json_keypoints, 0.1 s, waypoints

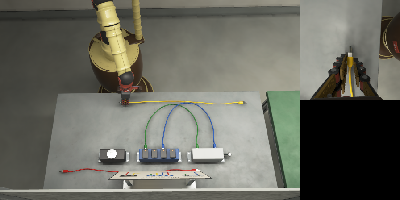R 413 -40 48, 0 -13 -99, -96 27 -4, 15. Base. Camera 1115 -87 1546, -40 12 -91, 33 94 -2
{"arm": {"points": [412.9, -25.0, 166.8, 430.2, -45.0, 48.5, 396.3, -35.3, 47.1]}, "base": [0.0, 0.0, 0.000]}

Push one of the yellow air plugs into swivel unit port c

{"arm": {"points": [415.8, -38.7, 181.5, 445.1, -51.8, 65.4, 425.1, -49.2, 61.8]}, "base": [-0.1, -0.5, 0.000]}
